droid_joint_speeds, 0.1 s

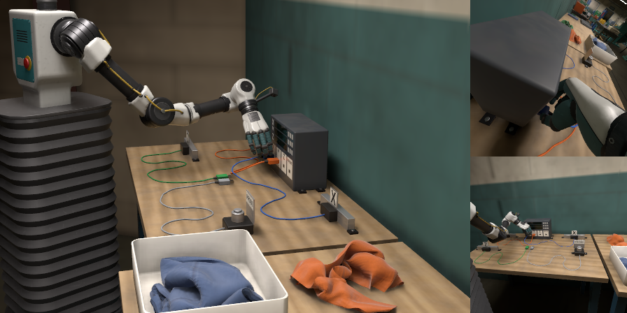R joints 35 19 62 -24 -99 110, 496 -517 75, 17 -13 -98, -51 -86 2, 28, tips 15 27 124, 23 69 126, 5 70 125, -12 63 122, -28 64 109. Torso joints 367. Base. Camera -924 -1977 641, 63 72 -28, 75 -66 -1

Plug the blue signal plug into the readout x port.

[-0.52, 0.21, 0.89, 0.28, -0.39, -0.02, 0.58, 0.000, 0.000, 0.000, -0.007, -0.011, 0.003, -0.005, -0.019, 0.001, 0.000, 0.000, 0.000, 0.000, 0.000, 0.000, 0.000, 0.000, 0.000, 0.00]
